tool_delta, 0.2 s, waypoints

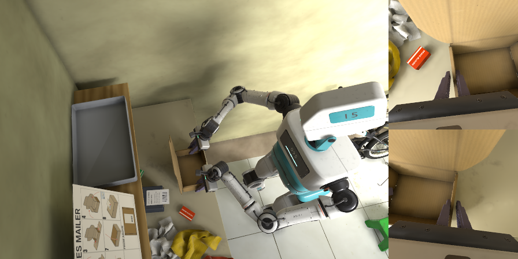R 9 1414 622, -39 92 -10, -22 1 98, 18. L 45 1420 407, -38 92 -8, -21 0 98, 18. Base. Camera 2235, 2 88 47, 100 -2 0

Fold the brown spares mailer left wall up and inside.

R497510507499500500499 L498490508501500500499 B500500500
